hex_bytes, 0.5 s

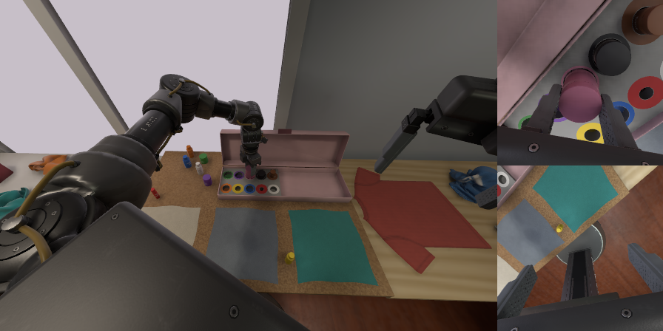R 255 182 143, 0 100 0, 87 0 -50, 110. L 7 590 525, -1 100 0, 48 0 -88, 44. Base. Head 30 47. Camera 1462, 0 73 68, 100 0 0

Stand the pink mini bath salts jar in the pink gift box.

8008008008008008000008017FA881800800800A88800800800800800
